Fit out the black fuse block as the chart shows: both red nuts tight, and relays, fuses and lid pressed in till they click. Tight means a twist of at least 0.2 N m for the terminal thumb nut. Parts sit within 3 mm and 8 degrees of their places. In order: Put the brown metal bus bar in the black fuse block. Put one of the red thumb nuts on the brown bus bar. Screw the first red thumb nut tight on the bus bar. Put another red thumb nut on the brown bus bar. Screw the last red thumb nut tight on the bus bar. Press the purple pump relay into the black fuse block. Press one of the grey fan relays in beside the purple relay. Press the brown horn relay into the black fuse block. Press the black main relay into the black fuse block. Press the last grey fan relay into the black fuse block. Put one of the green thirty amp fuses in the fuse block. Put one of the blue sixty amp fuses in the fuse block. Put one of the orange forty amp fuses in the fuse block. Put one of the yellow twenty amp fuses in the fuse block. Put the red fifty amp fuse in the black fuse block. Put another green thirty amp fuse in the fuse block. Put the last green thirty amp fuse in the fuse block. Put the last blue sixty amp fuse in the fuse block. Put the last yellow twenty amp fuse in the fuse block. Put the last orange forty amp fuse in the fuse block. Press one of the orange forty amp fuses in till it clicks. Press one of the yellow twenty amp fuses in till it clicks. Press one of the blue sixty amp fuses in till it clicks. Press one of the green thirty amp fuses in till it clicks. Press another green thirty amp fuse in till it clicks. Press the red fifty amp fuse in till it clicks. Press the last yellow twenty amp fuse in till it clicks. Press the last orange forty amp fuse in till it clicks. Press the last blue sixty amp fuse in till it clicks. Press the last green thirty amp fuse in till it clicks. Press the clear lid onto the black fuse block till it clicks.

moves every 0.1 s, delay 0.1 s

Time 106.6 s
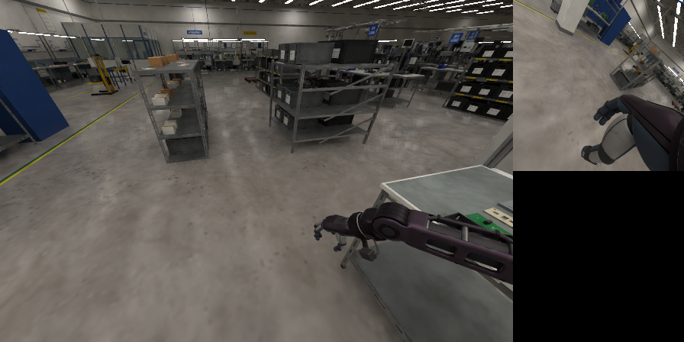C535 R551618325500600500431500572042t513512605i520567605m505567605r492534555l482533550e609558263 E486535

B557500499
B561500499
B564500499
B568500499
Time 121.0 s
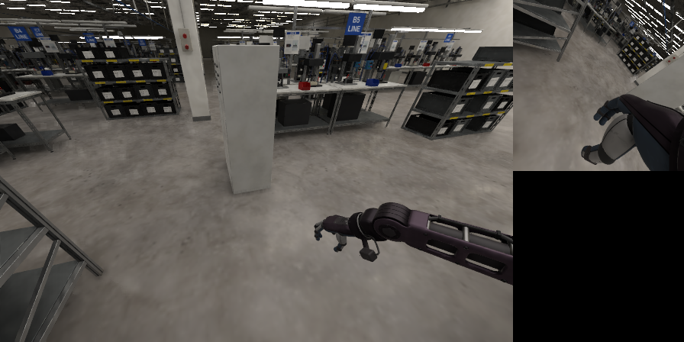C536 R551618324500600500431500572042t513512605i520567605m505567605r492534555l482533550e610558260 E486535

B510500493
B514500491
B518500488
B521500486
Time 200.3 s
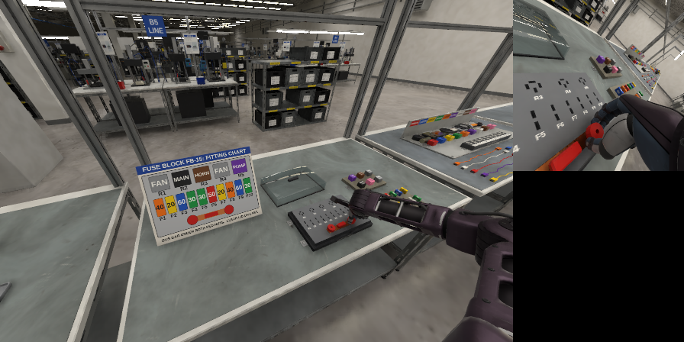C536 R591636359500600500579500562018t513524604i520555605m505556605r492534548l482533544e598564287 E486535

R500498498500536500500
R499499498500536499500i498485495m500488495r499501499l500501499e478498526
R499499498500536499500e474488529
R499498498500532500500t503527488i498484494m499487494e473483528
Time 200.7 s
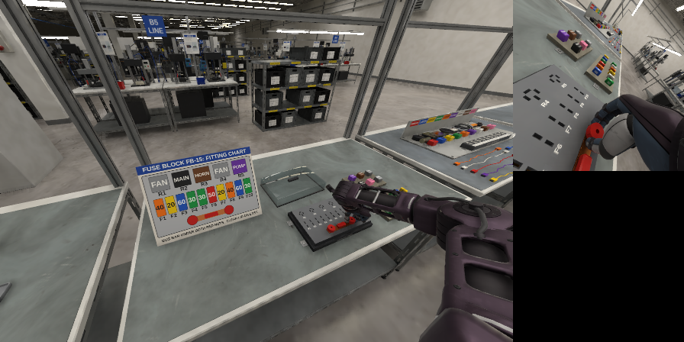C536 R590636359500600500599500513018t512524604i520555605m506556605r492535548l482534543e589562298 E486535

R500498498500520500500r500501499
Rm499486494l500501500
hold
hold
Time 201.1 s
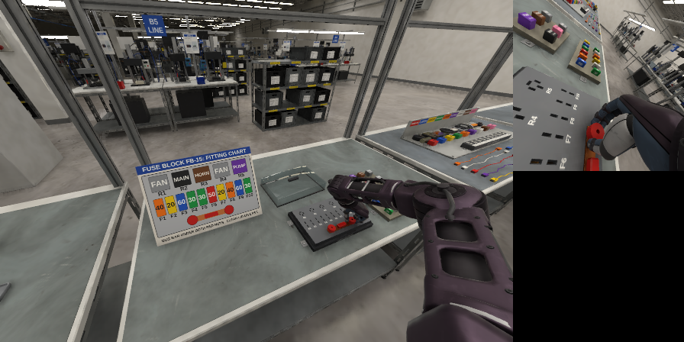C536 R591636359500600500600500495018t510524604i520554605m505556605r492536547l482535543e584560302 E486535

Rt505520493i498489496m500490496
Rt501506499i499497499m500497499
Rt500499500i500501500m500501500
R499498497t500497500i500503500m500503500
Rt500496500i500505500m499505500
hold
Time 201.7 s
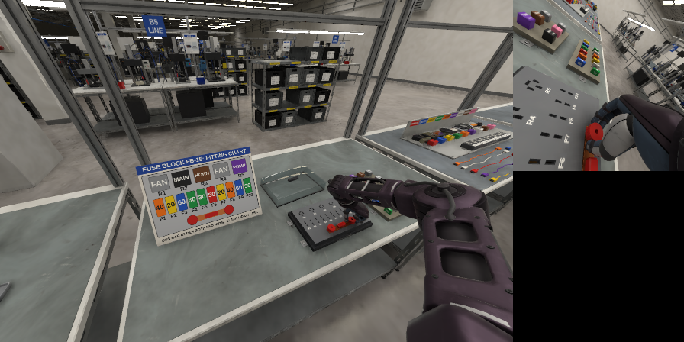C536 R591636359500600500600500495025t510521604i521558605m505559605r492536547l482535543e584560302 E486535

Rm500501500
Rt501498500r500499503l500499501
R499499499500496500500i500501500m501499500l501498504
R500499499500481500500t502499500m501500500r500499506l500499503
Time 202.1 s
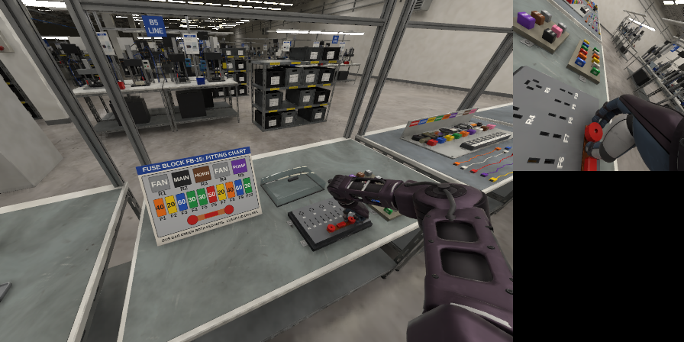C536 R591636359500600500600500497029t511518604i520560605m505560605r492535549l482534544e585560302 E486535

R500499499500466500500l500499504
R499500498500459500500l500499503
R499500498500459500500r500500502l501499503
R499499499500458500500r500500502
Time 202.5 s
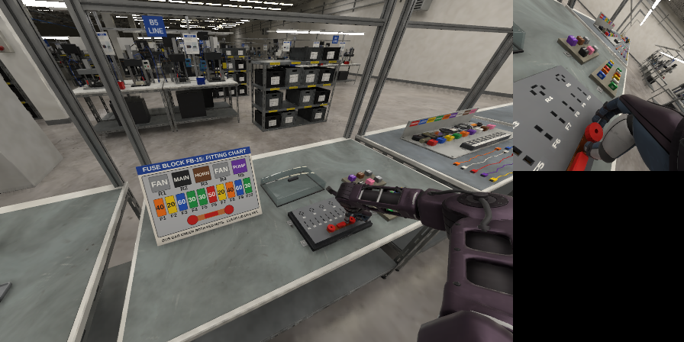C535 R591636359500600500586500550030t512518604i520561605m505561605r492534553l482533548e594559292 E486535

R499499499500458500500e521506470
R499499499501458500500l500500501
R500499499501459501500r500499501
R499499499500460501500
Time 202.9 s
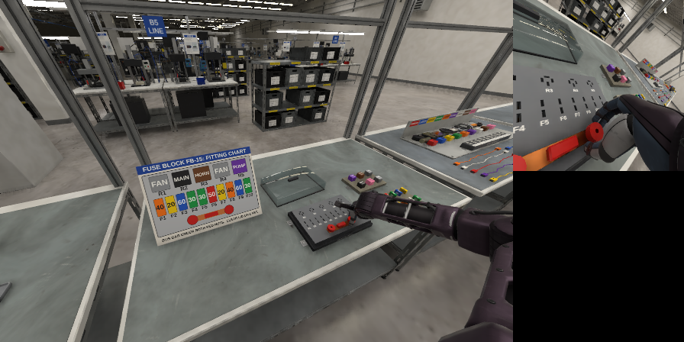C535 R591636359500600500540500591030t512518604i520561605m505561605r492534555l482533550e602560281 E486535

R499500499500463501500
R500499500500476500500
hold
hold
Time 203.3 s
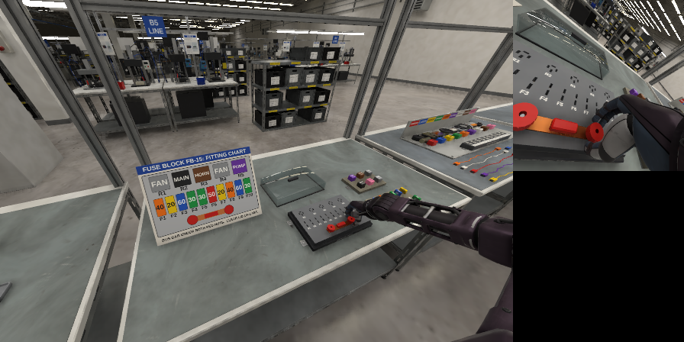C535 R591636359500600500506500600030t512518604i520561605m505561605r492533556l482533550e604560278 E486535

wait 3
R499500500
hold
R499500499
R499500499
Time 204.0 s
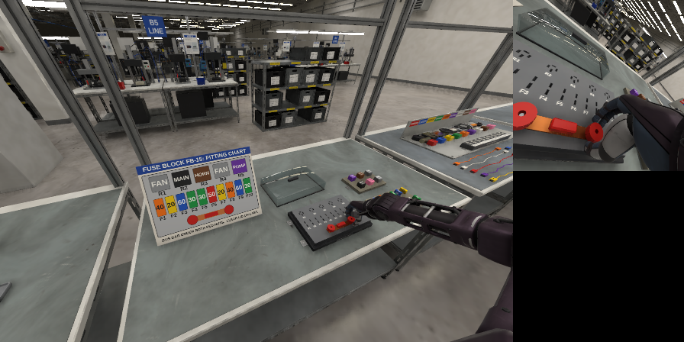C535 R591636359500600500506500600030t512518604i520561605m505561605r492533556l482533550e604560278 E486535

hold
Rt500504500i499496500m500495500
hold
Ri500496500m500495500
Rt500503500i500496500
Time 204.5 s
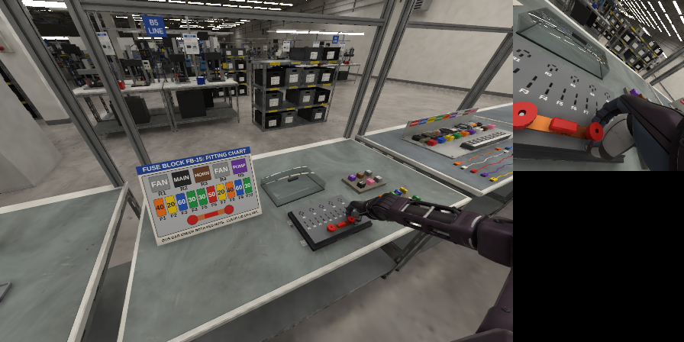C536 R591636359500600500506500600023t512521604i520557605m505557605r492533556l482533550e604560278 E486535

Rt500499500i500501500m500499500
Rt501510498i499495499m500494498r500500499l500500499
Rt502522493i499490497m499489496r500500497l500500498
Rt503529488i498485495m499485493l501500498
R499499499501502500500l501500498
R499499499500516500500t504528488i498485495m500484493r500500498l501501498
R499499499500531500500r500500498
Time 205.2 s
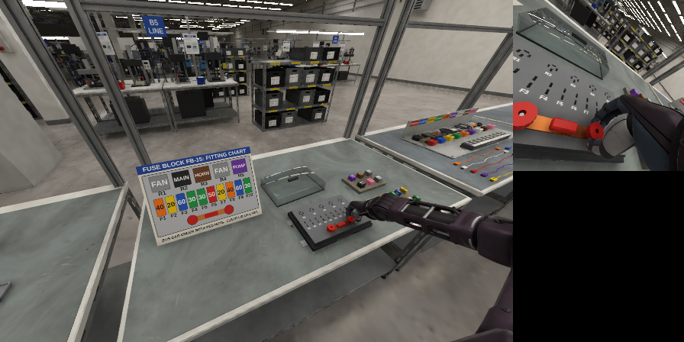C535 R591636359500600500510500600019t511524604i520556605m505556605r492533553l483533548e603560278 E486535

R499499500500538500500r500500498l500500498
R499499499501536500500t508528488r500500498l500500498e491498517
R500499499501523499500
Rt512528488m497482492r500500498l500500498
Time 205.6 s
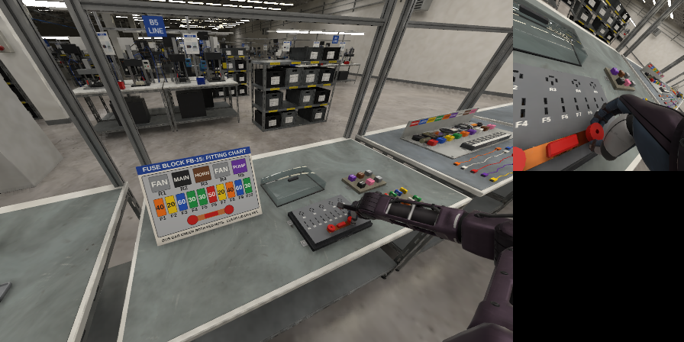C536 R591636359500600501556500583018t507524603i521554605m507556605r492533550l482533545e601560284 E486535

R500499499500502500500
hold
R499499499500503500500t513529487m498483492r500501499l500501499
R499499499500513500500
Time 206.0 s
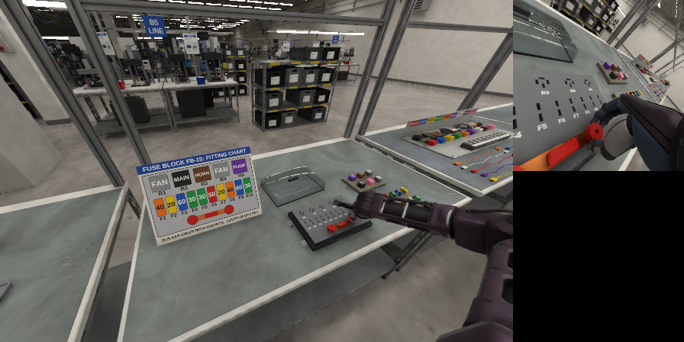C535 R591636359500600501560499580017t508524604i521554605m505555605r492533549l482533544e600560285 E486535

R499499499500522500500
R499499499500517500500t513529487i496486495m501486493r499501499l500501499
R499499500500507500500
hold
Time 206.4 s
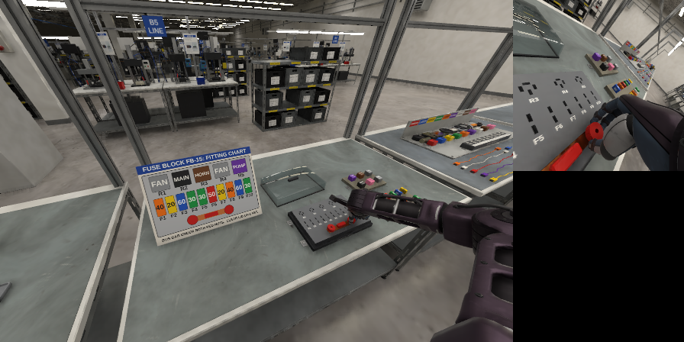C536 R591636359500600500575500566017t508525604i521554605m505554605r492535548l482535543e598560288 E486535

hold
R499499500500513500500t514529487r500501499
R499499500500523500500
R498499500500518500500
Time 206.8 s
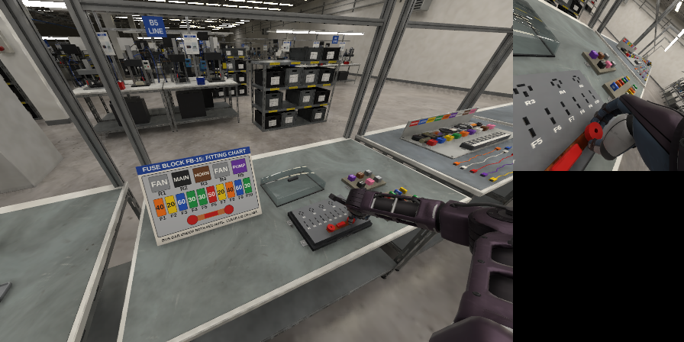C535 R591636359500600500583500556018t509524604i521555605m506554605r491535547l482535542e595561291 E486535

Rt515529486m498485493r500501500
R499499499500502500500
hold
R500499499500503499500
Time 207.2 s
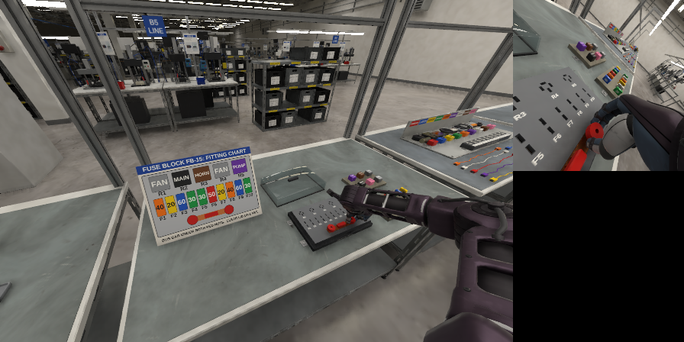C535 R591636359500600500588500547018t513524604i521555605m505555605r491536547l482535542e595561292 E486535

R500499499500514500500
R500499499500523500500
R500499499500518500500
hold
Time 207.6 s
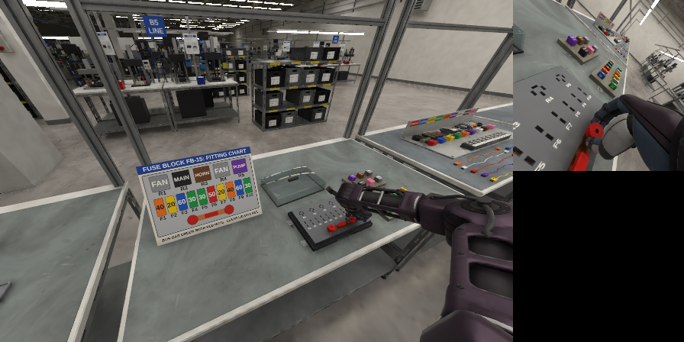C536 R591636359500600500596500528018t514524604i521554605m505556605r491536547l482535542e591562296 E486535

Rt504527488m500483493
Rt495518492i498487495m500483492
R496498495499502500500t491508498m500486494
R495498495499512500500i499489496m499487495e490497511
